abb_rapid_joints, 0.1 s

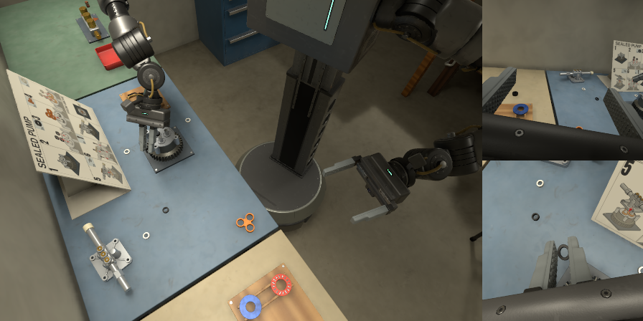R joints 81 43 -103 111 -41 -37 -62, 585 -194 157, 57 25 -78, 41 -91 1, 15. L joints -29 76 -7 133 18 -3 -127, 458 331 304, 84 -54 -7, -55 -84 -5, 110. Torso joints 868. Base. Camera 811 324 868, -43 -32 -84, -61 79 1
T_ROB_R: MoveAbsJ [80.7,42.5,-102.5,111.3,-40.9,-36.6,-61.8], vmax, fine, tool0;
T_ROB_R: g_MoveTo 15.0;
T_ROB_L: MoveAbsJ [-29.3,76.4,-7.4,133.1,18.0,-3.1,-126.7], vmax, fine, tool0;
T_ROB_L: g_MoveTo 110.0;
Set_torso [868.4];
Set_base [0.0,0.0,0.0];

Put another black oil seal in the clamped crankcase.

T_ROB_R: MoveAbsJ [79.6,49.1,-103.0,120.7,-41.4,-40.6,-60.1], vmax, fine, tool0;
T_ROB_R: g_MoveTo 14.4;
T_ROB_L: MoveAbsJ [-29.2,76.4,-7.5,133.1,17.9,-3.1,-126.7], vmax, fine, tool0;
Set_base [-0.1,0.0,0.0];
